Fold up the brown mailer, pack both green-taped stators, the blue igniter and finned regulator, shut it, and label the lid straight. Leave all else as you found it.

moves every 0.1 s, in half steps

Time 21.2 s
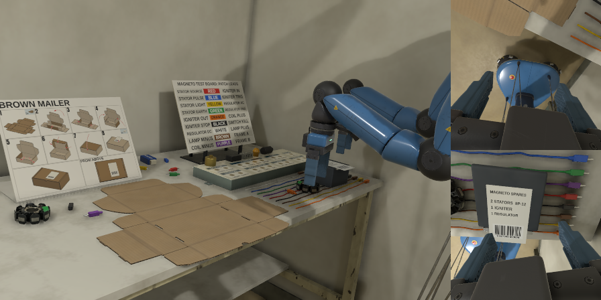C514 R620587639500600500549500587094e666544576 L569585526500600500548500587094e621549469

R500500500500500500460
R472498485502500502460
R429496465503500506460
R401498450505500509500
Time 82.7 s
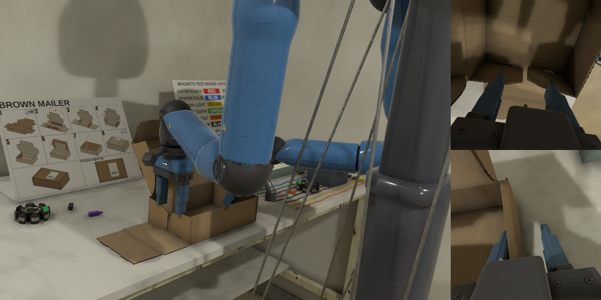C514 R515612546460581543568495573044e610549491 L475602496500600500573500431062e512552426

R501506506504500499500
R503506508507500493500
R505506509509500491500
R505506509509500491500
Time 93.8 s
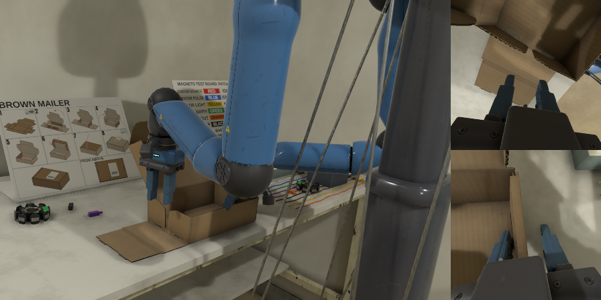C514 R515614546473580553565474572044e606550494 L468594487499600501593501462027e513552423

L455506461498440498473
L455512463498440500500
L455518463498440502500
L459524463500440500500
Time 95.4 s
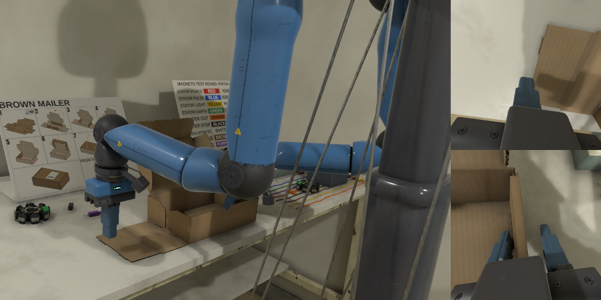C514 R515614546473580553565474572044e606550494 L446608465500600500569500573000e513552423

L492552515500502500500
L494542513
L497524506
L498514502
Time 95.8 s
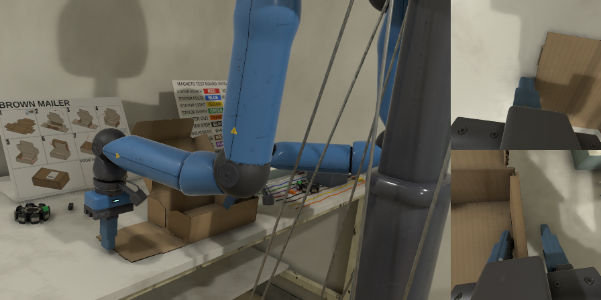C514 R515614546473580553565474572044e606550494 L445616466500600500569500572000e512552424

L498510502
L498512502
L499512504
L501506506
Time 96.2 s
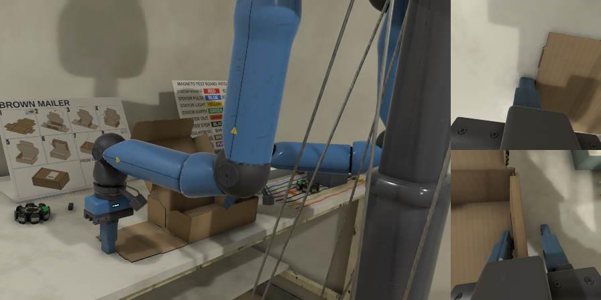C514 R515614546473580553565474572044e606550494 L445618466500600500569500572000e512552424

L503504510
L507504511
L507502511
L507494509
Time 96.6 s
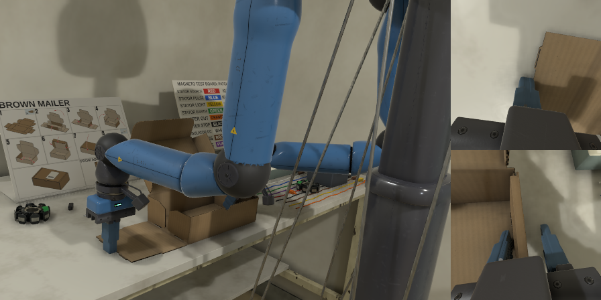C514 R515614546473580553565474572044e606550494 L445618467499600500569501572000e512552424

L507484509
L507474511
L510468513
L512468517
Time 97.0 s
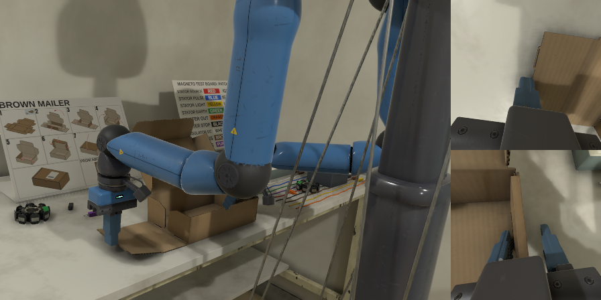C514 R515614546472580553565474572044e606550494 L446613468499600500569501572000e512552423

L514470518
L517474520511500491500
L517478520516500484500
L512488517512500486500
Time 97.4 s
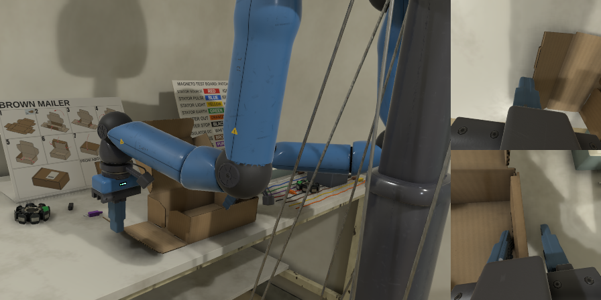C514 R515614546473580553565474572044e606550494 L449606471504600506569493572000e512552424

hold
hold
L503504506
L505504507503498496500
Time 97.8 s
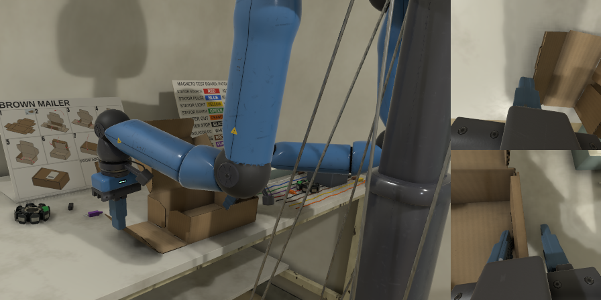C514 R515614546473580553565474572044e606550494 L449606471506600508569490572000e512552424

L510498513514500484500
L517492520527500474500
L521494525530500470500
L524498527528500470500
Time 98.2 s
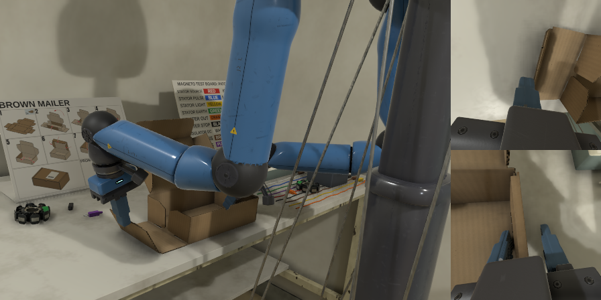C514 R515614546473580553565474572044e606550494 L452604474522595523566468568000e510552424

L522510527523500477500
L521522525516500484500
L517536520511500491500
L510548513505500495500
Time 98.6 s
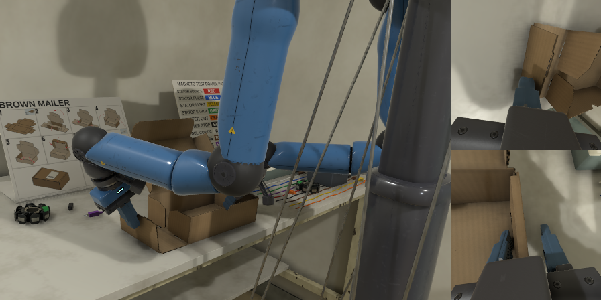C514 R515614546473580553565474572044e606550494 L457608479533587536561451563000e509551425

L503548508
L501540506
hold
L503502506
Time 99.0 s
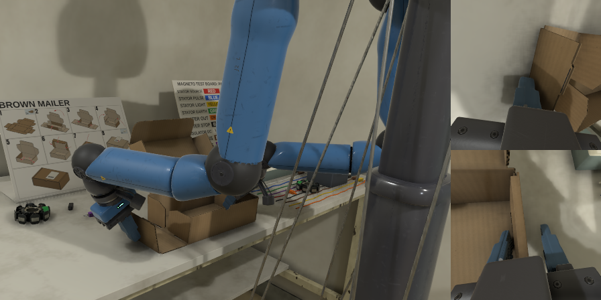C514 R515614546473580553565474572044e606550494 L457615479534587537560450562000e508551425

L507484509
L510470513
L514462518500500498500
L519458522
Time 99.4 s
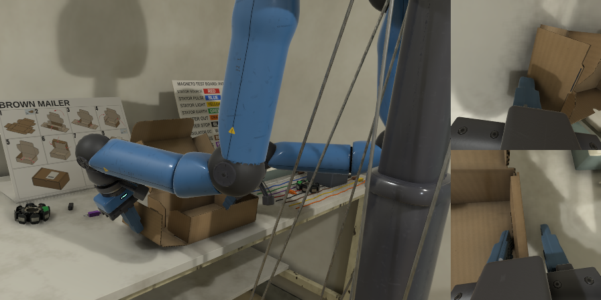C514 R515614546473580553565474572044e606550494 L459609481534587536560450562000e510551425

L526460529
L528466531
L519480522
hold
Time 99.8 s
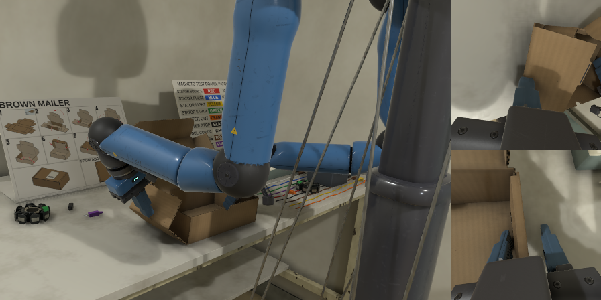C514 R515614546473580553565474572044e606550494 L463602486534587536560450562000e511552424

hold
hold
L500502502504500501540
L500502502509500505540
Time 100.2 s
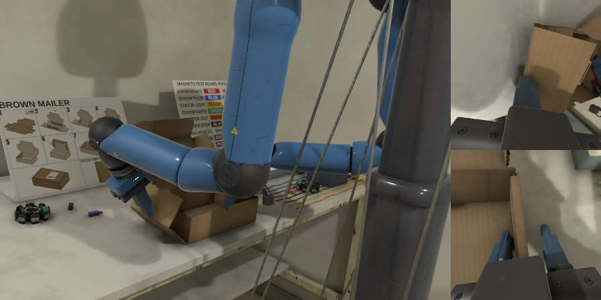C514 R515614546473580553565474572044e606550494 L463601486534586537560450562000e512552424

L502502502513500504540
L504500503512500502540
L509498507514502500537
L514498512516502498500
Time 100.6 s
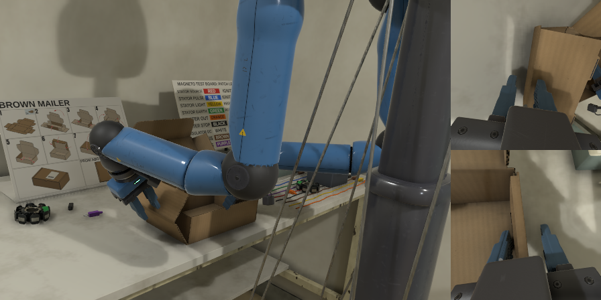C514 R515614546473580553565474572044e606550494 L464601486532582547561444556036e516552422

L518496518514502498500
L523494521514502500500
L525494525514502502500
L528498529512502502500
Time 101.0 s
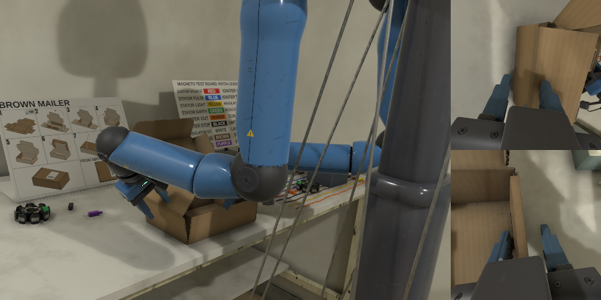C514 R515614546473580553565474572044e606550494 L468599490533577555562439549045e519551420

L526502529504502503500
L524508527495500507500
L521516522482496516500
L518522518471492528500
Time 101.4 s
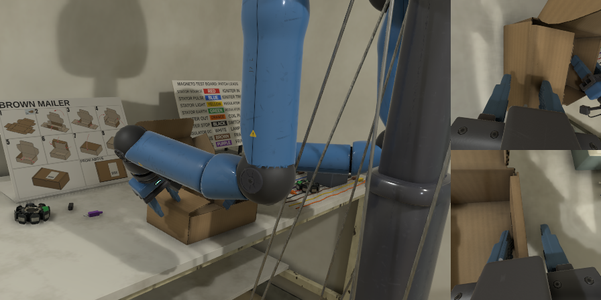C514 R515614546473580553565474572044e606550494 L474600495527580553566444551045e522551416

L518524514458488538500
L515524510454484546500
L507526507460484551500
L497526504474486552500
